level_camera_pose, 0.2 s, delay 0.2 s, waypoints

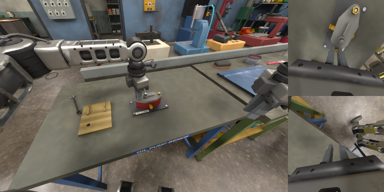R 343 249 189, 0 100 0, -38 0 -92, 20. L -27 311 328, 0 100 0, 44 0 -90, 11. Base. Head 7 43. Camera 392, 0 69 73, 100 0 0
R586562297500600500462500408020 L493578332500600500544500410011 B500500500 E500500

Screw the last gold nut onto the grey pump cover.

R586562297500600500462500407020 L493578332500600500544500410000
